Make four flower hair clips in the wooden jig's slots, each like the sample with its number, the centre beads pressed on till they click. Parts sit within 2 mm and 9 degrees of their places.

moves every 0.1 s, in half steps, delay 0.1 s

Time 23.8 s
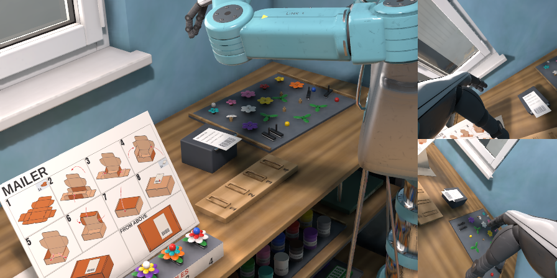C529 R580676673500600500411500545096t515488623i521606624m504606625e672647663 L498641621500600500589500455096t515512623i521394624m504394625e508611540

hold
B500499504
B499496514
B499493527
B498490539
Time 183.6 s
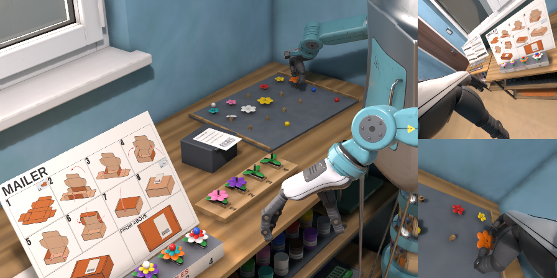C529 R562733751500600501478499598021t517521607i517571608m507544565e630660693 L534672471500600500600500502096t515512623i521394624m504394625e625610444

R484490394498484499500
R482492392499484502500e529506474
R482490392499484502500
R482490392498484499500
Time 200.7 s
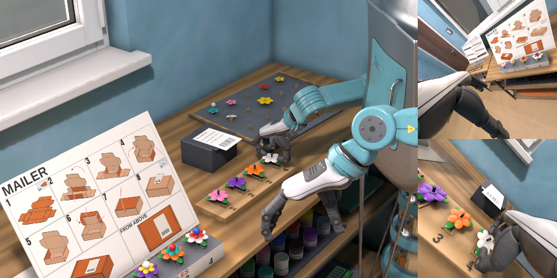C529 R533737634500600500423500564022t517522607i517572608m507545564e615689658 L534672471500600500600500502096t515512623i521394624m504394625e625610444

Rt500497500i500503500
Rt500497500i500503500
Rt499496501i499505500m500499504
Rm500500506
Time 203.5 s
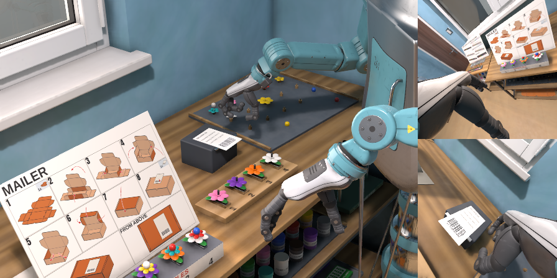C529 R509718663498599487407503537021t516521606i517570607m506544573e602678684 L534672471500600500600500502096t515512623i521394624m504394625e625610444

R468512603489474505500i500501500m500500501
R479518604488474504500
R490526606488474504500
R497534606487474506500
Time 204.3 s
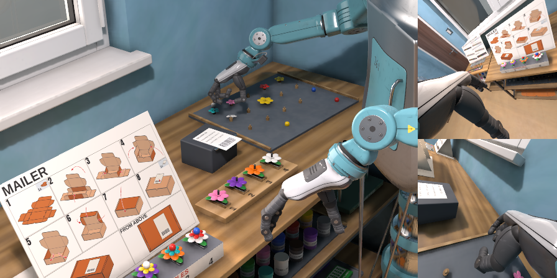C529 R505730706500596471400500501020t516522606i517571607m506544574e593662700 L534672471500600500600500502096t515512623i521394624m504394625e625610444

R511540555
R506534528500496500500
R503522509
hold
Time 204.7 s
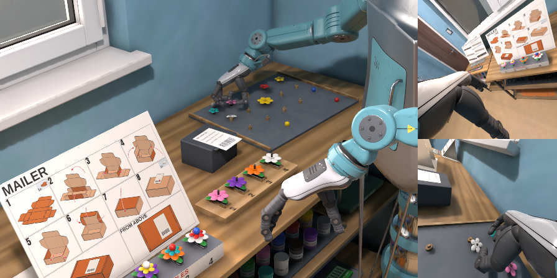C529 R507736713501595469400499496020t516522606i517571607m506544574e586665696 L534672471500600499600500502096t515512623i521394624m504394625e625610444

R502502501
hold
hold
R500502500
R501506498
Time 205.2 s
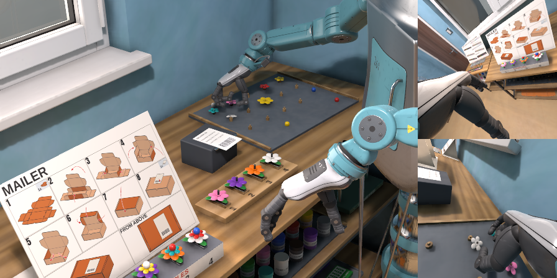C529 R507737714501595470400500496020t516522606i517571607m506544574e586665696 L534672471500600500600500502096t515512623i521394624m504394625e625610444

R499510497
R499512497
R499510497
R501510498
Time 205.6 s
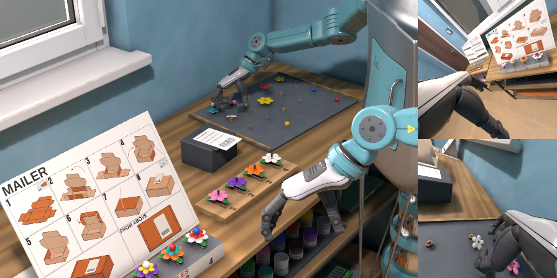C529 R507739713501595470400500496020t516522606i517571607m506544574e585666695 L534672471500600500600500502096t515512623i521394624m504394625e625610444

R499510497
R501510496
R501510496501498498500
R501512498
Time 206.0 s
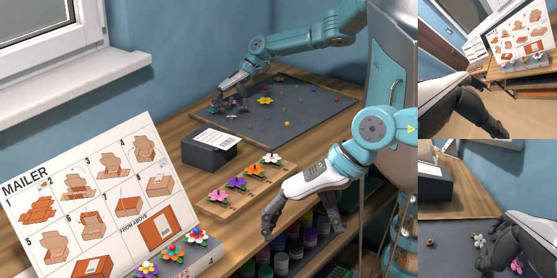C529 R507741712501595470400500496020t516522606i517571607m506544574e584667694 L534672471500600500600500502096t515512623i521394624m504394625e625610444

R499512497500500500500
R501510496
R501510496
R499510497
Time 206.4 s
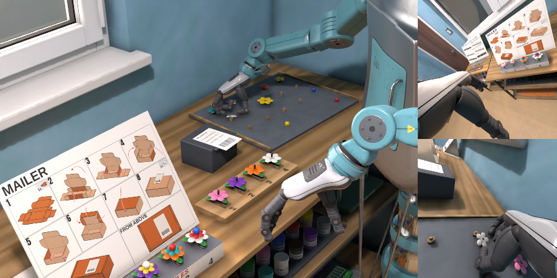C529 R507744711501595470400500496020t516522606i517571607m506544574e583668693 L534672471500600499600500502096t515512623i521394624m504394625e625610444

R499508497
hold
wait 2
Rt501505500i500495500
hold
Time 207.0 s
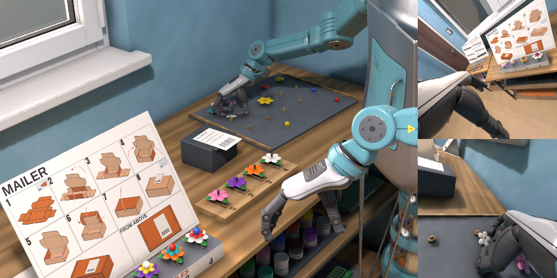C529 R507744711501595470400500496020t516523606i517571607m506544574e582668692 L534672471500600499600500502096t515512623i521394624m504394625e625610444

Ri501495500
Ri500495500
Rt500501500i500495500
Rt500502500i500495500
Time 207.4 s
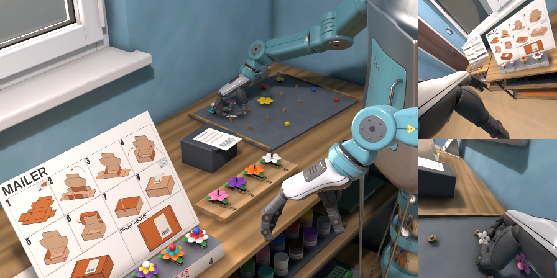C529 R507744711501595470400500496012t517527606i518564608m506544574e582668693 L534672471500600499600500502096t515512623i521394624m504394625e625610444

Ri500501500
Rt500501499i500499499m500500499
Rt500502498i500497498m500500497
hold
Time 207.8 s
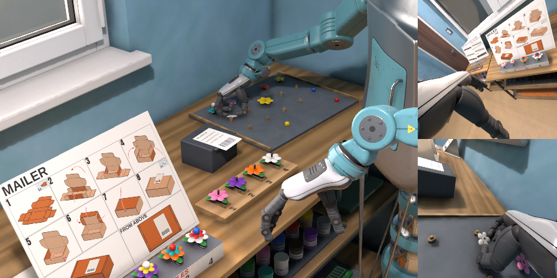C529 R507744711501595470400500496010t517528606i518563608m506544573e582668693 L534672471500600499600500502096t515512623i521394624m504394625e625610444

Rt501503499i501495498m500500497
Ri501495499m500500497
Rm500500497
Rt500502499m500500497
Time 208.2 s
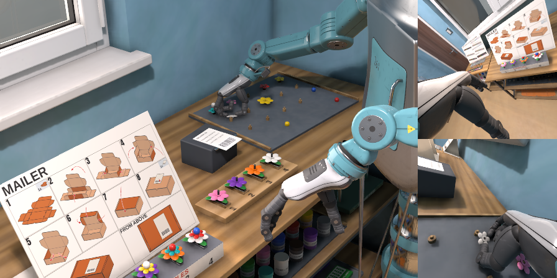C529 R507744711501595470400500496010t518529606i518563608m506544569e582668693 L534672471500600499600500502096t515512623i521394624m504394625e625610444

hold
R500498500m500500497
R500484500
R499464497
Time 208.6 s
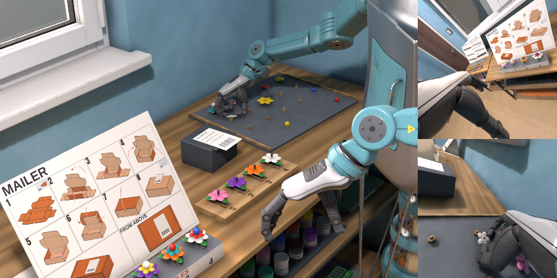C529 R507744711501595470400500496010t518529607i518563608m506544566e584668693 L534672471500600499600500502096t515512623i521394624m504394625e625610444

R498442477
R496428452503500499500
R492432425504502501500
R491444405504502501500
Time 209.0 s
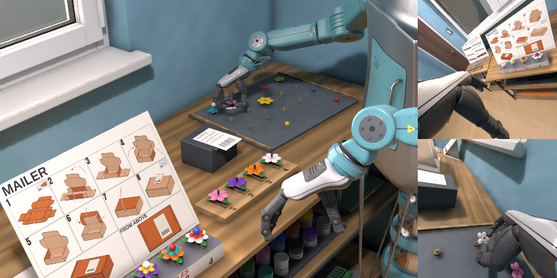C529 R507731705502596472400501496010t518529607i518563609m506544565e595662700 L534672471500600500600500502096t515512623i521394624m504394625e625610444

R490450395504500501500
R490454392506500499500
R490458392507502500500
R490462392506502502500e494520487
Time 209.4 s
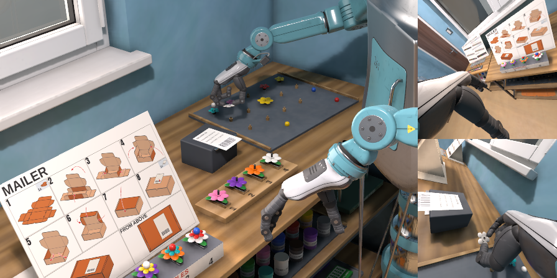C529 R505721683502597477400501497009t518529607i518563609m506544565e598658702 L534672471500600499600500502096t515512623i521394624m504394625e625610444

R488468391504502501500e486538474
R489474390506502499500
R489478390507502500500
R489478390506500502500
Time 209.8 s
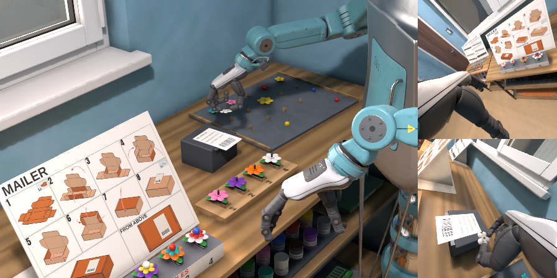C529 R503715660501598482400501498009t518529607i518563609m506544565e593667696 L534672471500600499600500502096t515512623i521394624m504394625e625610444

R489478390506500502500
R489480390507502500500
R489480390507502500500
R487480389507500500500
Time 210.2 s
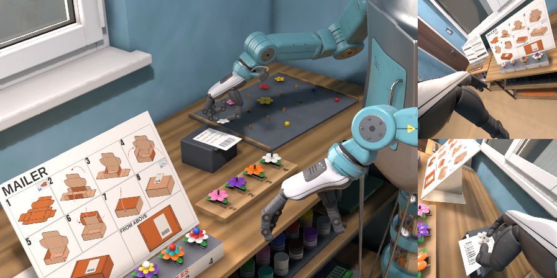C529 R500710635500599488400500500009t518529607i518563609m506544565e583677683 L534672471500600499600500502096t515512623i521394624m504394625e625610444

R490480388507500500500
R490482388509502501500
R490486388509502501500
R490494392507500500500
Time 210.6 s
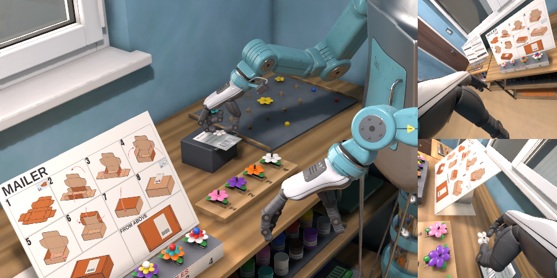C529 R498706611500600494400500501009t518529607i518563609m506544565e570683664 L534672471500600499600500502096t515512623i521394624m504394625e625610444

R491530412507500500500
R495570439507500500500
R499594466506502499500
R501596484
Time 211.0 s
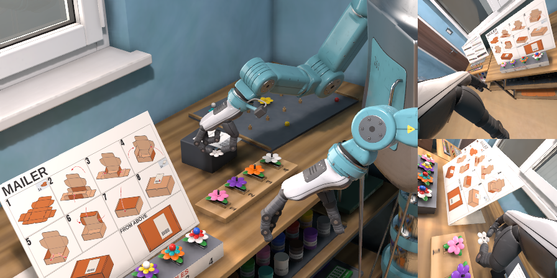C529 R497718597500600499400501502009t518529607i518563609m506544565e568686651 L534672471500600499600500502096t515512623i521394624m504394625e625610444

R501578496502500501500
R500554500
R501526503
Rt499501499i501495497m500501499
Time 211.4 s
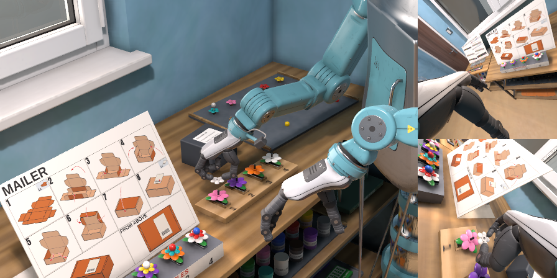C529 R496730597500600500400500501009t518529607i518563609m506544565e571687650 L534672471500600499600500502096t515512623i521394624m504394625e625610444

hold
R500500500
hold
R499502497t499500499i500497498m500499501
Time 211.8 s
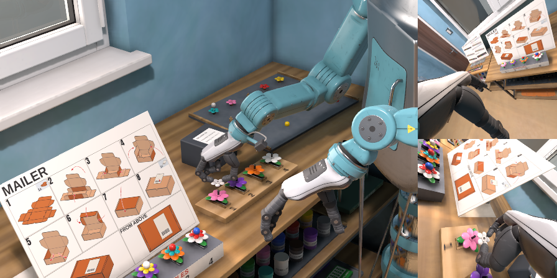C529 R497730597500600500400500502010t518529607i518563608m506545564e571687650 L534672471500600499600500502096t515512623i521394624m504394625e625610444

R500502493m500499502
R499500490m500499503
R501500488
R501502488e493498496
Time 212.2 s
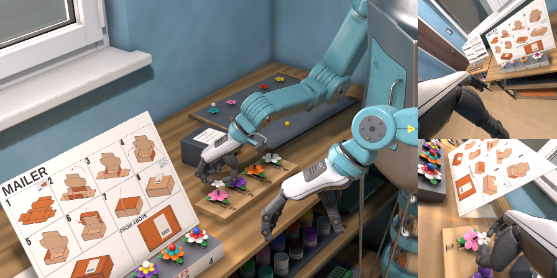C529 R497730595500600500400500502010t517528607i518563608m506544567e571688648 L534672471500600499600500502096t515512623i521394624m504394625e625610444

R499502490
R498502492
R500504493
R502506494
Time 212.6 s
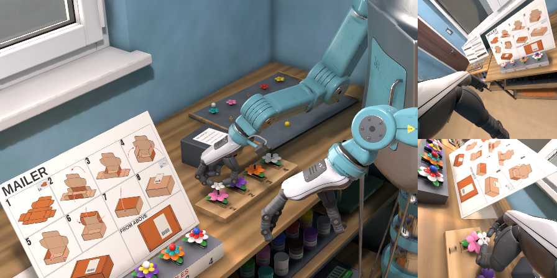C529 R496731593500600500400500502010t517528607i518563608m506544567e570687647 L534672471500600499600500502096t515512623i521394624m504394625e625610444

R501508498
R500510500
R500510500
R500510500
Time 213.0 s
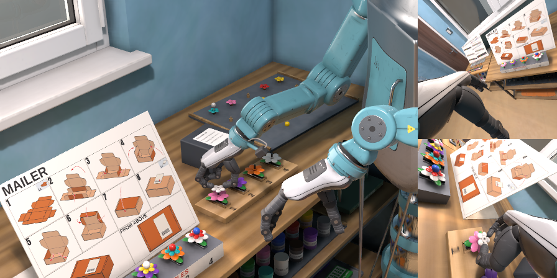C529 R497732593500600500400500501010t517528607i518563608m506544567e570688647 L534672471500600499600500502096t515512623i521394624m504394625e625610444

R500510500
R500508500
R500508500
R500508500
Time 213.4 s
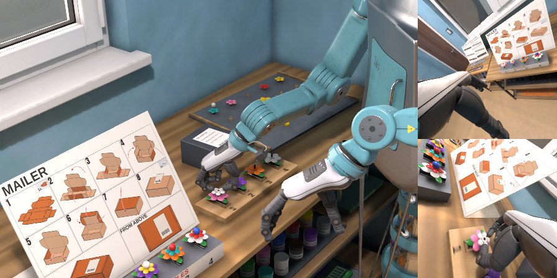C529 R497734593500600500400500502010t517528607i518563608m506544567e571688647 L534672471500600499600500502096t515512623i521394624m504394625e625610444

hold
hold
hold
Ri500499500
Rt500501500i500499500
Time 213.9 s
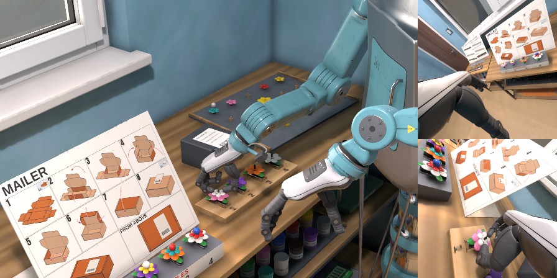C529 R497735593500600500400500502010t517528607i518563608m506544567e571688647 L534672471500600499600500502096t515512623i521394624m504394625e625610444

Rt500499500i500501500
Rt500498500i500502500
Rt500497500i500503500
Rt499493501i499508500m500500502
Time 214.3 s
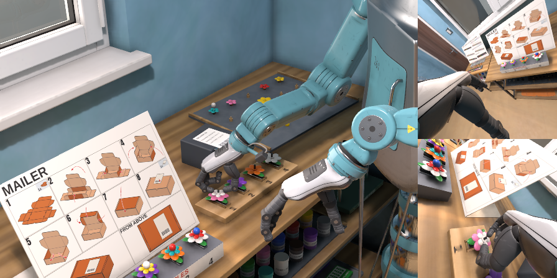C529 R497735593500600500400500502012t517527607i518564608m506544567e571688647 L534672471500600499600500502096t515512623i521394624m504394625e625610444

Rt500496500m500500504
Rm500500505
Rm500500504
hold
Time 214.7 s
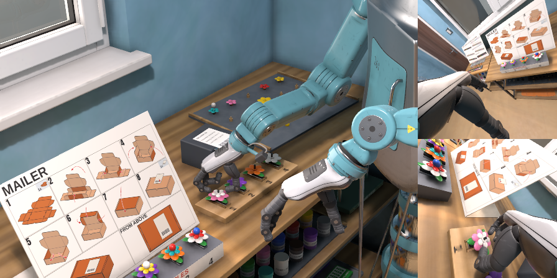C529 R497735593500600500400500502020t517522607i517571608m506543572e571688647 L534672471500600499600500502096t515512623i521394624m504394625e625610444

R500490500
R500474500m500500501
R499448502500502500500
R499422504500504500500
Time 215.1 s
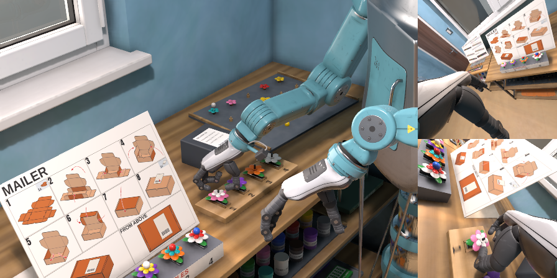C529 R497729593500600500400500502020t517522607i517572608m506543574e570687647 L534672471500600500600500502096t515512623i521394624m504394625e625610444

R506406513500510500500
R508402527500516500500e483490508
R515418550501522498500
R524448576501526498500
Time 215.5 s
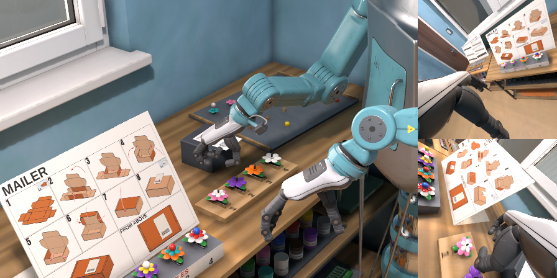C529 R498712597499600500401499510020t517522607i517572608m506543574e568686649 L534672470500600500600500502096t515512623i521394624m504394625e625610444

R531482595501528498500
R533500603500530500500
R533510606500530500500
R533516606501530498500
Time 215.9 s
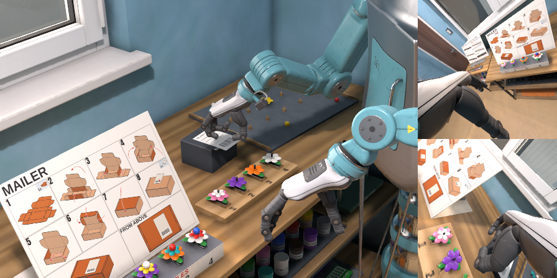C529 R504708616500600499405500530020t517522607i517572608m506543574e577687660 L534672471500600500600500502096t515512623i521394624m504394625e625610444

R531516605501530498500e551492558
R531516605503530499500e552488556
R531516605502530501500e555486551
R533516603500530500500e556486546
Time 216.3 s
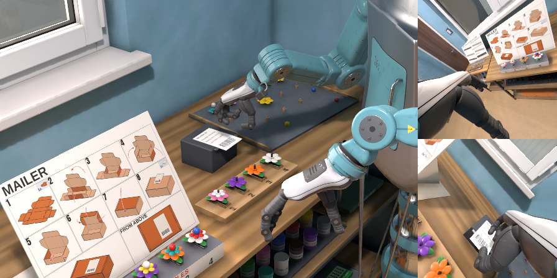C529 R511712642500600500415500552020t517522607i517572608m506543574e589685672 L534672471500600500600500502096t515512623i521394624m504394625e625610444

R533516603501530498500e553484543
R533516603501530498500e552480537
R533514603502530501500
R533514603502530501500
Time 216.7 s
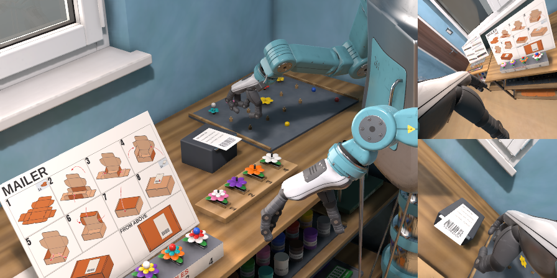C529 R518715663500600499428500570020t517522607i517572608m506543574e600681680 L534672471500600500600500502096t515512623i521394624m504394625e625610444

R531516605501530498500
R531516605501530498500
R531516605502530501500e538482518
R533516603502530501500e535482516
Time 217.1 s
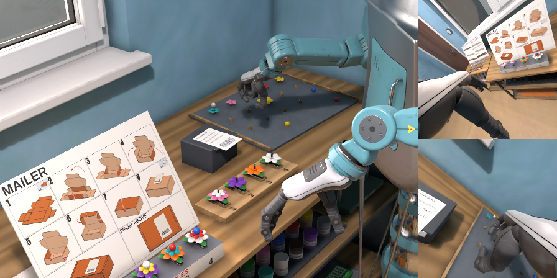C529 R524718683500600499443501582020t517522607i517572608m506543574e610677684 L534672471500600500600500502096t515512623i521394624m504394625e625610444

R533516603501530498500e528484512
R533514603501530498500e522488507
R533514603502530501500e517490507
R533516603502528501500
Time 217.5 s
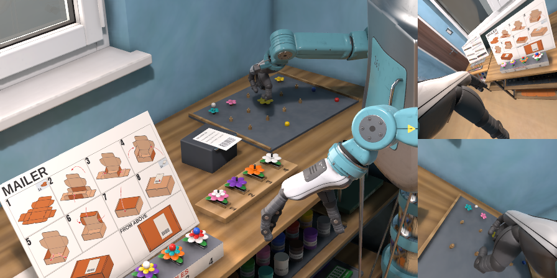C529 R531721704500600499462501592020t517522607i517572608m506543574e614674686 L534672471500600500600500502096t515512623i521394624m504394625e625610444

R533516603501528498500
R531514605501530498500
R531514605502530501500
R533516603502530501500e486490514
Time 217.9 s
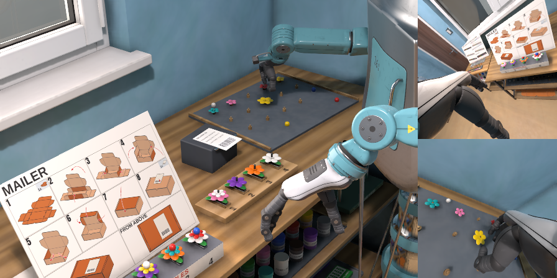C529 R538724727500600499482501598020t517522607i517572608m506543574e614673688 L534672471500600500600500502096t515512623i521394624m504394625e625610444

R533516603503530499500e480488520
R531514605503530499500
R533514603502528501500
R533514603502524501500
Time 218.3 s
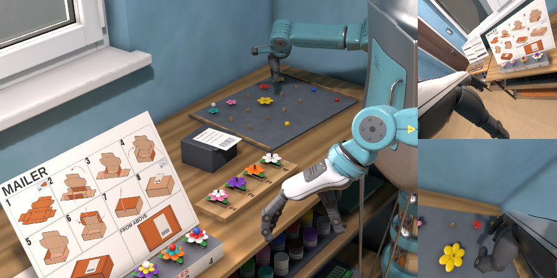C529 R545728751500600499506501600020t517522607i517572608m506543574e608670692 L534672471500600500600500502096t515512623i521394624m504394625e625610444

R532514600500518500500
R528514595501512498500
R523516578503508499500
R515522550
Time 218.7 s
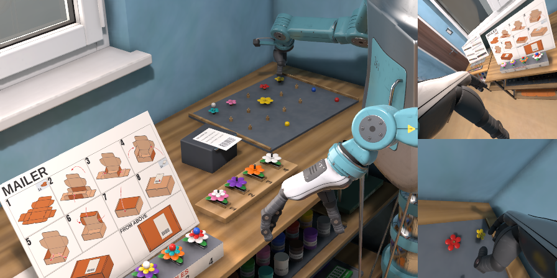C529 R551732771500600499517501599020t517522607i517572608m506543574e599666697 L534672471500600500600500502096t515512623i521394624m504394625e625610444

R507518526
R502508511
R501502503
hold
